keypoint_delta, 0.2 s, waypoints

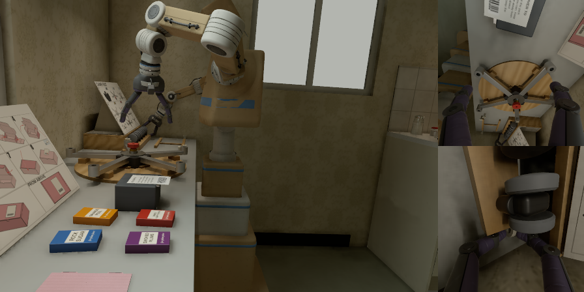R -463 322 1902, -54 84 -3, -84 -54 7, 15, tips 0 -16 146, 0 16 147. L -223 106 933, -11 95 29, -94 0 -34, 126, tips 0 75 146, 0 -74 147. Base. Camera 1125, 1 19 98, 100 -6 0

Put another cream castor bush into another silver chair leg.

R507500501505502498497498499t500500500 L500500500 B500500500
